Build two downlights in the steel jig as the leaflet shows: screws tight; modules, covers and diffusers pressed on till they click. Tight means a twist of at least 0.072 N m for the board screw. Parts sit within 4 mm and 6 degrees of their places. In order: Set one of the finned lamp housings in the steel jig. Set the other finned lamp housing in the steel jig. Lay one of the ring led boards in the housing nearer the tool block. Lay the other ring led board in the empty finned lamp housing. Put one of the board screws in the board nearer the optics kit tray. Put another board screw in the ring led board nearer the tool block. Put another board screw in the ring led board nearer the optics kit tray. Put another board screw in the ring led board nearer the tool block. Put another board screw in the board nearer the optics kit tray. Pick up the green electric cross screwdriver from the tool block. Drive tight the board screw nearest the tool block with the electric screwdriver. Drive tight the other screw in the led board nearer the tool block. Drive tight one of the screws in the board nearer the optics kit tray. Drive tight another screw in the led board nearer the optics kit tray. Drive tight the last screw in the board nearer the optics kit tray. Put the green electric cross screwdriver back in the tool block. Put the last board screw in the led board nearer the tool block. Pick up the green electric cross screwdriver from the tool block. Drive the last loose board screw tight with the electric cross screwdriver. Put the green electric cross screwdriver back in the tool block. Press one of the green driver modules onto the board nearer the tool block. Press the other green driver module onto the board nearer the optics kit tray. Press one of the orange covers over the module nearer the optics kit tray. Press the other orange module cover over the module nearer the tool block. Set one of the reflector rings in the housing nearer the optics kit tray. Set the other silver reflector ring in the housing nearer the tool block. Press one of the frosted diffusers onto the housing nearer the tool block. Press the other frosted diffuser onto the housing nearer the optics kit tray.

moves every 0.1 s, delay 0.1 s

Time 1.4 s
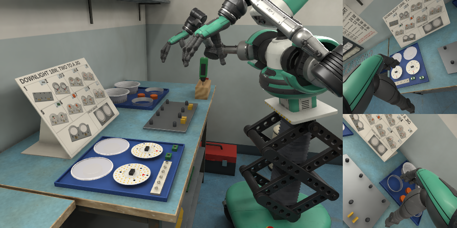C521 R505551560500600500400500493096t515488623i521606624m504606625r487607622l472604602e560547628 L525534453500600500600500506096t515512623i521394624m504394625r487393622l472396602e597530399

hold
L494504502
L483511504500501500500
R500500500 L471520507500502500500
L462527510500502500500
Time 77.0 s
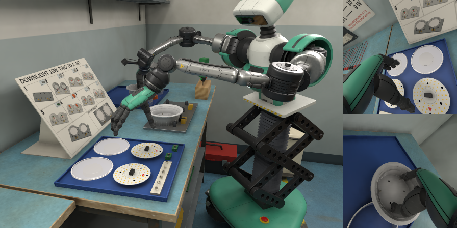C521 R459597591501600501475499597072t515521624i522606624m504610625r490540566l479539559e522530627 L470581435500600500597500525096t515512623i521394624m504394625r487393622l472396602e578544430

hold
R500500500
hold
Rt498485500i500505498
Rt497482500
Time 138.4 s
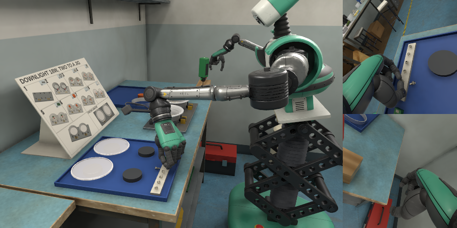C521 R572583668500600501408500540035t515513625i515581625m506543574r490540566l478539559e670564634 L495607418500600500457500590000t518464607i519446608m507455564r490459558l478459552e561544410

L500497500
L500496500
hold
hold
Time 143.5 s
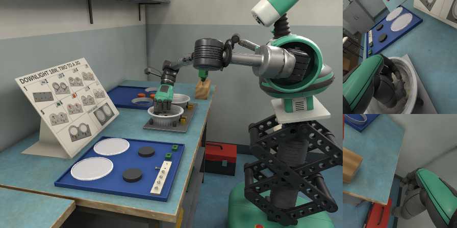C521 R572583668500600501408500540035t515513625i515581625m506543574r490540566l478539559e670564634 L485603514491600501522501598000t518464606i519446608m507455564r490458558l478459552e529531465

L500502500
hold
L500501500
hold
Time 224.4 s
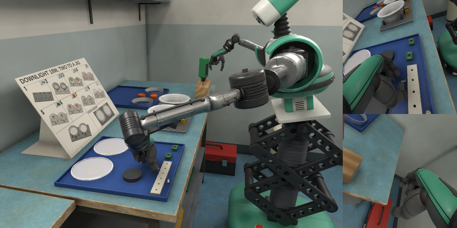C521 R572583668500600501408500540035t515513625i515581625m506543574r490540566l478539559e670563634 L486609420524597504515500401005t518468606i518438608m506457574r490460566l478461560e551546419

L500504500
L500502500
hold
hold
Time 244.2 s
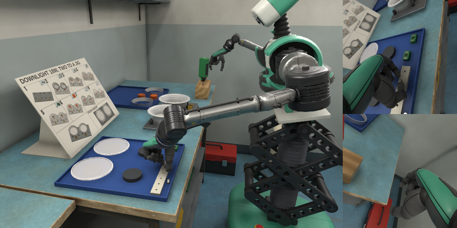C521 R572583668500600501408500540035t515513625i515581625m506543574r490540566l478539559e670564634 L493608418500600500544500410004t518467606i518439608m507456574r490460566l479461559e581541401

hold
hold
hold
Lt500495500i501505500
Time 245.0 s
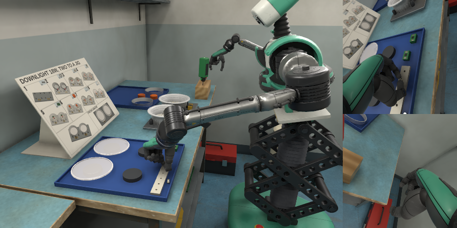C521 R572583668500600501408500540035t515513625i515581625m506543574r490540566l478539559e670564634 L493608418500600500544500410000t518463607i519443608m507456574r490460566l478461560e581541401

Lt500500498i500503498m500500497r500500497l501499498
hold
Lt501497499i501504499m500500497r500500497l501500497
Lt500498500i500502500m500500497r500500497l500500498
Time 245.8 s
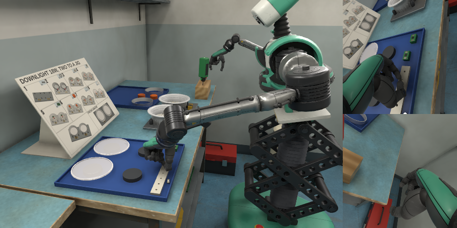C521 R572583668500600501408500540035t515513625i515581625m506543574r490540566l478539559e670564634 L493608418500600500544500410000t517464606i519445607m507456569r490460561l479460555e581541401

hold
L500500500
hold
L500499500t500498499
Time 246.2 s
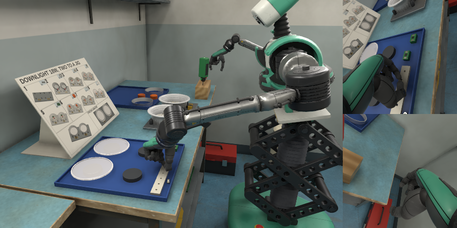C521 R572583668500600501408500540035t515513625i515581625m506543574r490540566l478539559e670564634 L493608418500600500544500410000t517464606i519445607m507456568r490459560l479460555e581541401

hold
hold
L500499500t501498499
L500498500
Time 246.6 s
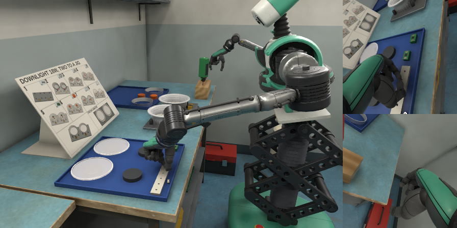C521 R572583668500600501408500540035t515513625i515581625m506543574r490540566l478539559e670564634 L493608418500600500544500410000t517464606i519445608m507456568r490459560l479460555e581541401

hold
Li500502499
L500499500
hold
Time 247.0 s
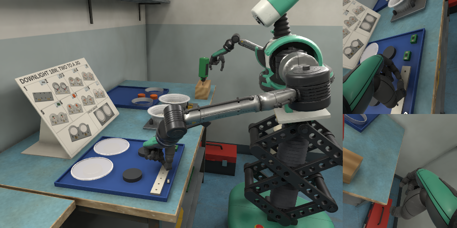C521 R572583668500600501408500540035t515513625i515581625m506543574r490540566l478539559e670564634 L493608418500600500544500410000t518464606i519445608m507456568r490459560l479460555e581541401

hold
hold
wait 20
L500499500
L500498500
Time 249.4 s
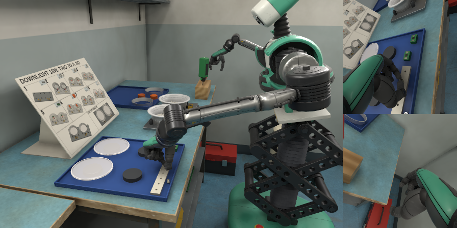C521 R572583668500600501408500540035t515513625i515581625m506543574r490540566l478539559e670564634 L493607418500600500544500410000t518464606i519445608m507456568r490459560l479460555e581541401

hold
L500498500
L500497500
hold
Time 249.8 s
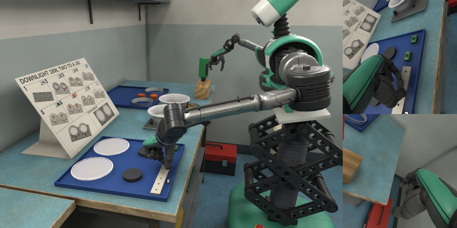C521 R572583668500600501408500540035t515513625i515581625m506543574r490540566l478539559e670564634 L493607418500600500544500410000t518464606i519445608m507456568r490459560l479460555e581541401

L500498500
hold
hold
L501499500
hold
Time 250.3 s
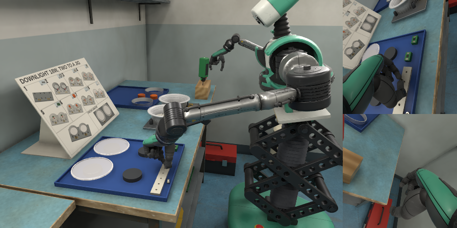C521 R572583668500600501408500540035t515513625i515581625m506543574r490540566l478539559e670564634 L493606418500600500544500410000t518464606i519445608m507456568r490459560l479460555e581541401

hold
hold
L498494503500499500500
L496487508500498500500
L490484520501495499500
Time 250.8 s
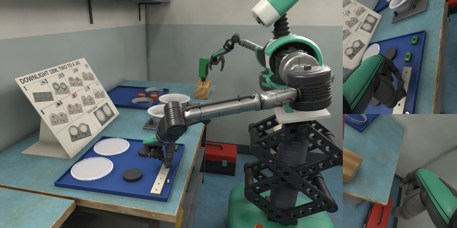C521 R572583668500600501408500540035t515513625i515581625m506543574r490540566l478539559e670564634 L492605419500600500545500410000t518464606i519445608m507456568r490459560l479460555e581541401

L485486532501493498500
L485487542501492498500
L488487545501492499500
L494488547501493500500
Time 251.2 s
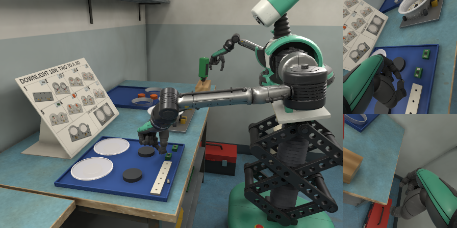C521 R572583668500600501408500540035t515513625i515581625m506543574r490540566l478539559e670564634 L488600428502600501551500414000t518464606i519445608m507456568r490459560l479460555e579541402

L500490547501494500500t499498500
L506492548501496499500
L508493548500497499500
L510493548500498500500i500503498
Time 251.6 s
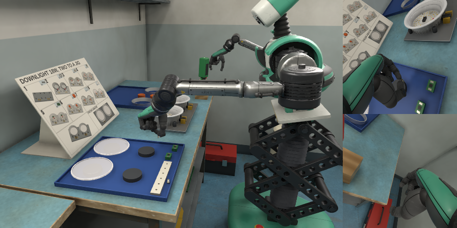C521 R572583668500600501408500540035t515513625i515581625m506543574r490540566l478539559e670564634 L487595450503600503559500420000t517464606i519446608m507456568r490459560l479460555e577541402

L512493548501498500500
L513493547501498500500
L512494547501498500500
L512494547
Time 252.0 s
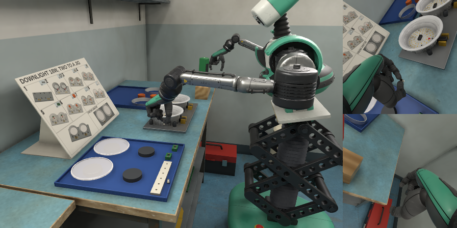C521 R572583668500600501408500540035t515513625i515581625m506543574r490540566l478539559e670564634 L491592471503600503562500421000t517464607i519446607m507456568r490459560l479460555e573541403

L512494548501498499500e480497509
L511494548e478498512
L511494547500498500500e476498514
L512497547500498500500t501497498i500502499
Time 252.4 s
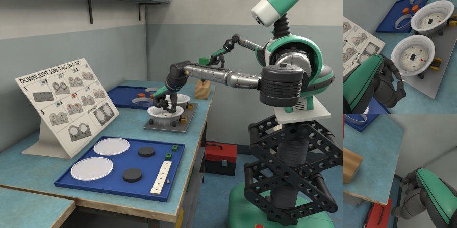C521 R572583668500600501408500540035t515513625i515581625m506543574r490540566l478539559e670564634 L496590488504600504564500423000t517464607i519446607m507456568r490459560l479460555e566541407

L510496548501497500500
L510497549501497500500
L510498548501497500500
L510499548
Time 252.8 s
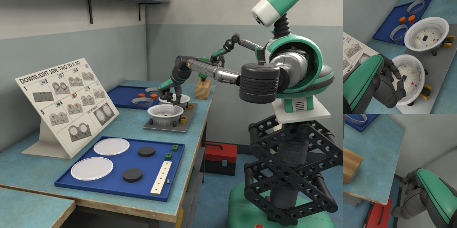C521 R572583668500600501408500540035t515513625i515581625m506543574r490540566l478539559e670564634 L500588508504600504566500425000t517464607i519446607m507456568r490459560l479460555e554541415

L509501548500497500500e470498534
L508503549500496499500e471497537
L506504548501496500500e474499538
L506506548501497500500
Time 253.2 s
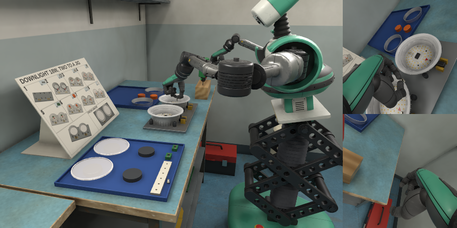C521 R572583668500600501408500540035t515513625i515581625m506543574r490540566l478539559e670564634 L504589529505600505569500428000t517464607i519446607m507456568r490459560l479460555e542541429

L506508547501497500500t501497498
L505510547501496500500t501496498m500500499l500500499
L505513544501496500500i501503499r500499499
L504518532m500500498r500499498l500500498e491507532
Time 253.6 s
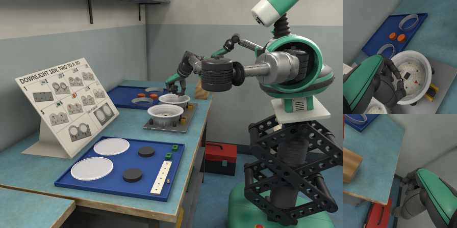C521 R572583668500600501408500540035t515513625i515581625m506543574r490540566l478539559e670564634 L507592552506600506573500432000t518464606i519446607m507456568r490459560l479460555e533543447

L503521519501499500500t500496498i501504498m500500498l500499498e496507519
L501514508501499500500r500499498
Li500504498
Lt500498499i500503499r499500500l501500501
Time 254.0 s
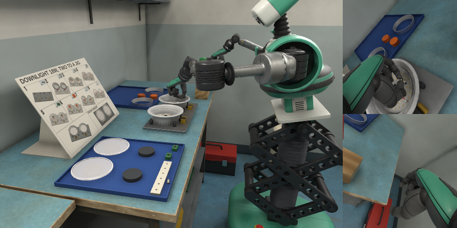C521 R572583668500600501408500540035t515513625i515581625m506543574r490540566l478539559e670564634 L508599562506600507575500434000t518464606i519446608m507456565r490458558l478459552e530545456

Lm500500501r500501501
L500500499m500500502r500501502l501501502
L498503499
L497507498
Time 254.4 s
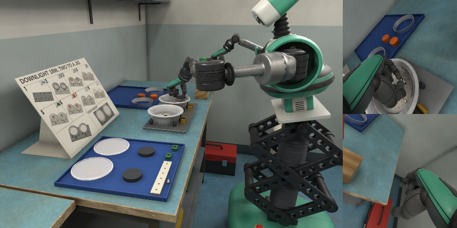C521 R572583668500600501408500540035t515513625i515581625m506543574r490540566l478539559e670564634 L508600561506600507575500434000t517464606i519446608m507456566r490458558l479459553e530546456

L497507498
L498506498
hold
hold
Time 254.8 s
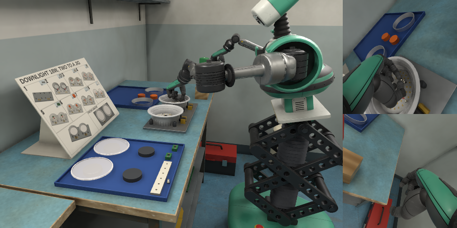C521 R572583668500600501408500540035t515513625i515581625m506543574r490540566l478539559e670564634 L507602561506600507575500434000t517464606i519446608m507456567r490458560l479460554e530547456

hold
L501500501
hold
L500501501
L500502500
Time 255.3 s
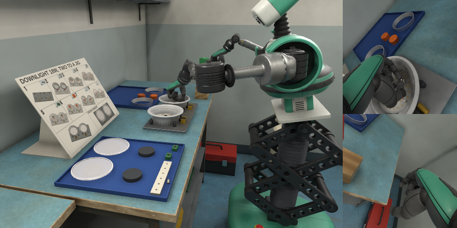C521 R572583668500600501408500540035t515513625i515581625m506543574r490540566l478539559e670564634 L507603561506600507575500434000t517464606i519446608m507456567r490458560l479460554e530547456

hold
L500502499
hold
L500502500
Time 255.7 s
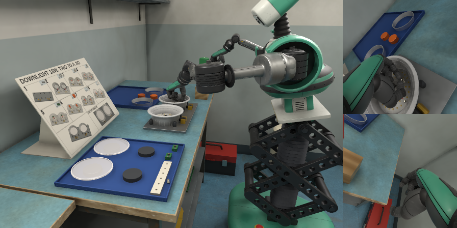C521 R572583668500600501408500540035t515513625i515581625m506543574r490540566l478539559e670564634 L507604561506600507575500434000t517464606i519446608m507456567r490458560l479460554e530548456

hold
hold
hold
L500500500
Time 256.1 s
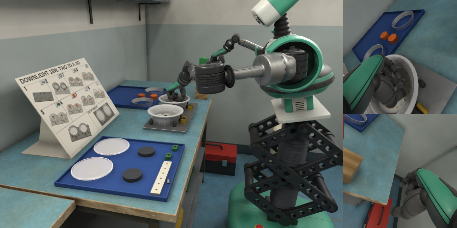C521 R572583668500600501408500540035t515513625i515581625m506543574r490540566l478539559e670564634 L507604561506600507575500434000t517464606i519446608m507456567r490458560l479460554e530548456

L501501500
hold
hold
hold
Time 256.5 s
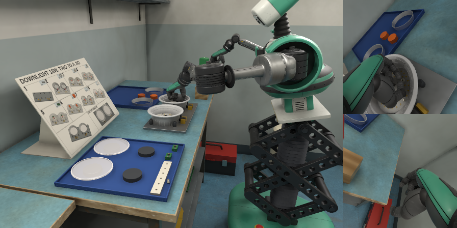C521 R572583668500600501408500540035t515513625i515581625m506543574r490540566l478539559e670564634 L507604561506600507575500434000t517464606i519446608m507456567r490458560l479460554e530548456

Lt500498499i500501499
Lt500501500i500501500
Li500499500
Lt500502500i500498500
Lt500503500i500497500
Lt500504500i499493500m500500502r500500502l500500502
Lt500502500m500501505r500501504l500501504
Lm499500505r500501505l500501504
Lm499500504r500501503l500501503
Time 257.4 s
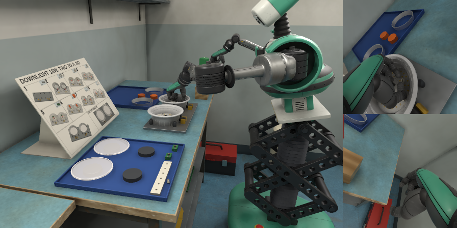C521 R572583668500600501408500540035t515513625i515581625m506543574r490540566l478539559e670564634 L507605561506600507575500434005t517468606i518440608m507456569r490459562l479460556e530548456

Lr500500502
Lm500500502l500500501
Lr500500501
L500499500
hold
L500498500
L500496500
